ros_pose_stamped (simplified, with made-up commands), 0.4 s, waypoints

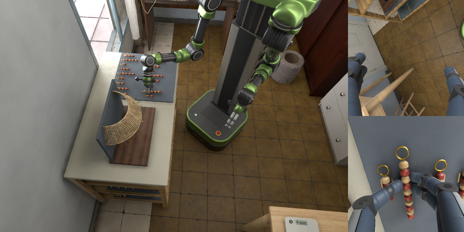R 509 -304 26, 1 0 -100, -76 -65 -1, 10, tips 0 -13 145, 12 14 146, -12 14 146. L 300 252 22, 52 7 -85, -84 -11 -53, 126, tips 0 75 145, 12 -74 147, -12 -74 146. Base. Camera 1078 499 1340, -36 -36 -86, -71 71 0
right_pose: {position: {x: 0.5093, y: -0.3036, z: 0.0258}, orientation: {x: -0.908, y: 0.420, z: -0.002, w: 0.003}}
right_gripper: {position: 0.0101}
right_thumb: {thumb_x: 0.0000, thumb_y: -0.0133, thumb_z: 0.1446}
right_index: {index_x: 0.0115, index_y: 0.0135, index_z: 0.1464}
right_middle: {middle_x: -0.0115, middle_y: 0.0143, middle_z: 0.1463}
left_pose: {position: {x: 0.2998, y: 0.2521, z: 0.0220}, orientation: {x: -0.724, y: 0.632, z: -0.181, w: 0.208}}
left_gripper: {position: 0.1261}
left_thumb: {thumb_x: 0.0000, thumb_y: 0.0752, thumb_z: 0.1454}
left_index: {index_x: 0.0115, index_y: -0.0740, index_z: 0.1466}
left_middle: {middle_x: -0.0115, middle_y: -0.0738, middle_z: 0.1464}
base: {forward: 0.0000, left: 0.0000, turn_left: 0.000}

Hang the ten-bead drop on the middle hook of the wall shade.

right_pose: {position: {x: 0.5091, y: -0.3038, z: 0.0501}, orientation: {x: -0.908, y: 0.420, z: -0.002, w: 0.003}}
right_gripper: {position: 0.0000}
right_thumb: {thumb_x: 0.0000, thumb_y: -0.0103, thumb_z: 0.1435}
right_index: {index_x: 0.0115, index_y: 0.0100, index_z: 0.1450}
right_middle: {middle_x: -0.0115, middle_y: 0.0111, middle_z: 0.1449}
left_pose: {position: {x: 0.3001, y: 0.2520, z: 0.0219}, orientation: {x: -0.724, y: 0.632, z: -0.180, w: 0.208}}
base: {forward: -0.0001, left: 0.0000, turn_left: 0.000}
